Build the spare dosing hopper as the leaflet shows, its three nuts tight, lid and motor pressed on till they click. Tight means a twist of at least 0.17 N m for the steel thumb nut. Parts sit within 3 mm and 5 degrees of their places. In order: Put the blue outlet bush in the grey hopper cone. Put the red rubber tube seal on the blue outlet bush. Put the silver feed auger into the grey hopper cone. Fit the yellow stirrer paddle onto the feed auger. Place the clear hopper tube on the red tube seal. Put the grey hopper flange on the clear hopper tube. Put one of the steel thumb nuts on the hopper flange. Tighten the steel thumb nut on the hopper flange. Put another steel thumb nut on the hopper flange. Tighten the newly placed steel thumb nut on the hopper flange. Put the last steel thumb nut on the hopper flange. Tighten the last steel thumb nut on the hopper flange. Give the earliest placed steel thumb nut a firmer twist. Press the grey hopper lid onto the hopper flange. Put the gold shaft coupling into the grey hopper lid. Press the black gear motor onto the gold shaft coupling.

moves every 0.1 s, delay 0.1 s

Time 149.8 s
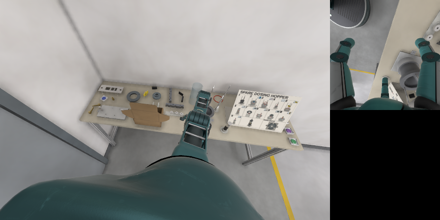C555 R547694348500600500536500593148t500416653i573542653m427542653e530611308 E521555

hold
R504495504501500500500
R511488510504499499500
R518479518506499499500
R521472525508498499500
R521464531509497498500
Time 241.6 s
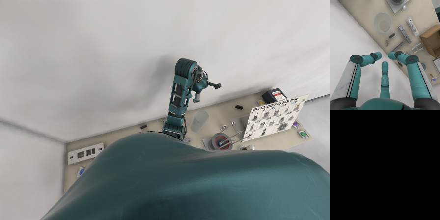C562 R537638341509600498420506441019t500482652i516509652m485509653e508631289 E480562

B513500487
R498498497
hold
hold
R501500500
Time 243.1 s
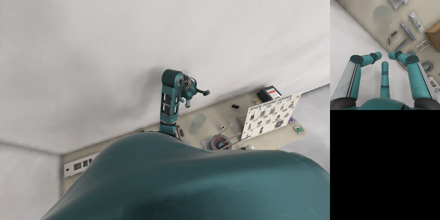C562 R525647337513599500420510441019t500482652i516509652m485509653e499638280 E480562

R458531482502500497500
R459531483502500497500
R459532483503499497500
R458532482503498497500
R459531482503498497500
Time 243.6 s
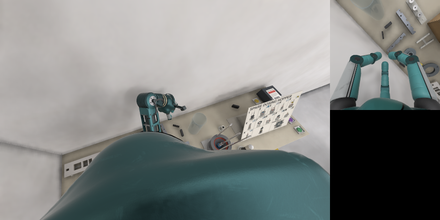C562 R503663329519598506422519441019t500482652i516509652m485509653e491645260 E480562

R459531482503499498500
R459532481503499498500
R460532481503498498500
R460532480504497498500
R460532479504497499500
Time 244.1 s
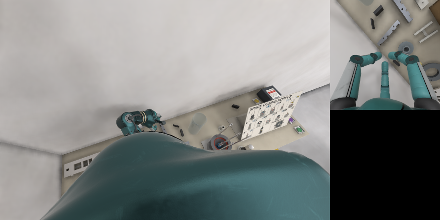C562 R482680319525596513425527440019t500482652i516509652m485509653e491646249 E480562

R461532477505497499500
R462532476505497499500
R464532475506496500500
R465532473506495502500
R467533470507493503500
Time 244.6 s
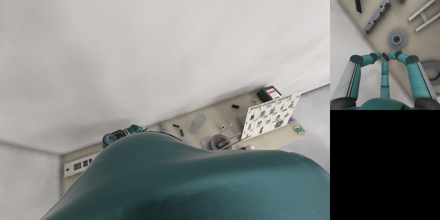C562 R461697307527593525430537439019t500482652i516509652m485509653e490646247 E480562

R470533468508492504500
R476531467508490506500
R482527468508489508500
R489520474506491508500
R495513482503494506500
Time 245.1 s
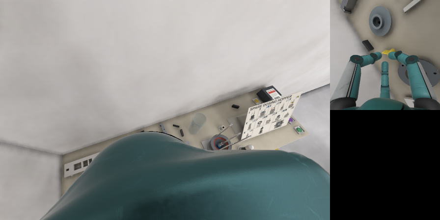C562 R447713291515589543438542434019t500482652i516509652m485509653e489646245 E480562

R498506492500496504500
hold
R499500500499500500500
hold
hold
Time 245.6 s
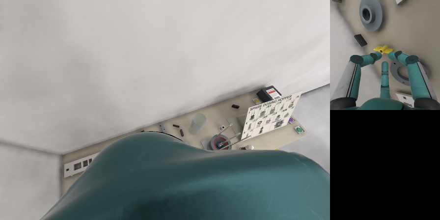C562 R445716286507588546439541432019t500482652i516509652m485509653e491646244 E480562

R501508501
R501515503
R501521505
R501522505
R501520504
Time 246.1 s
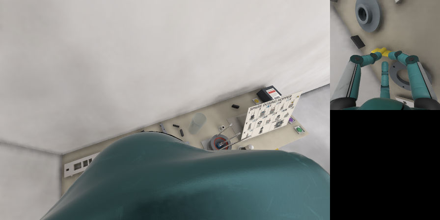C562 R446722288507588546439541432019t500482652i516509652m485509653e488646245 E480562

R500515503
R500508501
hold
hold
hold
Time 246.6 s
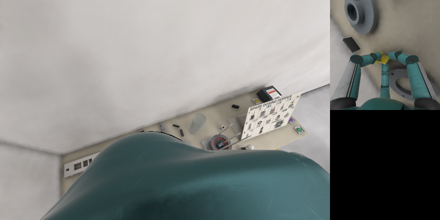C562 R446728289507588546439541432019t500482652i516509652m485509653e484646245 E480562

Rt500502500i498499500m503498500
Rt500505500i496498500m505497500
Ri496498500
Rt500505500i496498500m505497500
Rt500504500i496498500m505497500
Rt500505500i496497500m503498500
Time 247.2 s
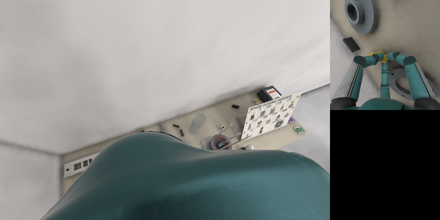C562 R446728289507588546439541432009t500488652i512507653m490506653e485646245 E480562

Rt500502499i497498499m504498498
Rt500505497i492496495m509495494
Rt500509494i488493491m515492490
Ri487493492m515491490
hold
